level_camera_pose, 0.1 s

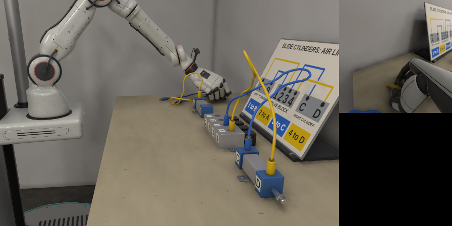R 240 331 1352, 37 84 39, 73 0 -69, 0, tips 25 51 154, 26 80 156, 9 64 88, -14 60 79, -31 59 72. Base. Camera 332, 0 28 96, 100 0 0
R560583588537584539573500431000t500500500i500500500m500500500r500500500l500500500 B500500500

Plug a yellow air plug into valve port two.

R556580592533586538575500434000t501511496i502488494m500500499r499501499l500500499
